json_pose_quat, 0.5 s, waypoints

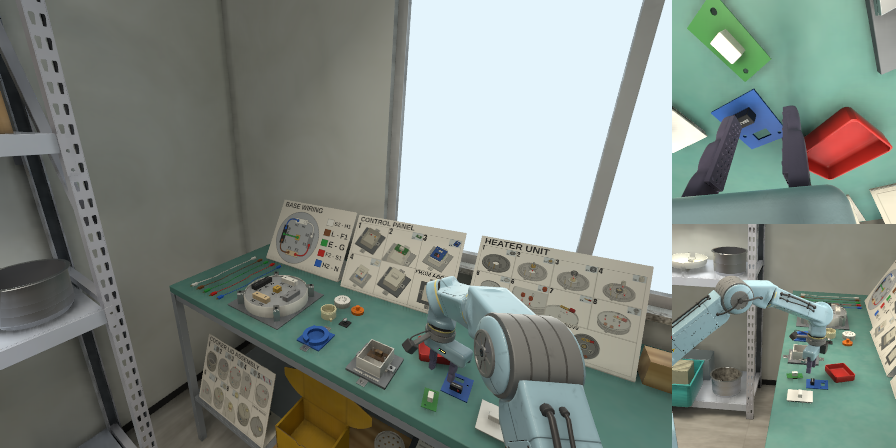R 683 90 900, -4 4 -100, 64 77 1, 40. Base. Camera 32 204 1474, 93 20 -31, 21 -98 0
{"arm": {"position": [0.683, 0.090, 0.900], "rotation": [0.023, -0.339, -0.940, -0.012], "gripper": 0.040}, "base": [0.000, 0.000, 0.000]}

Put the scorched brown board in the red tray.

{"arm": {"position": [0.709, 0.166, 0.917], "rotation": [0.076, -0.691, -0.714, -0.082]}}
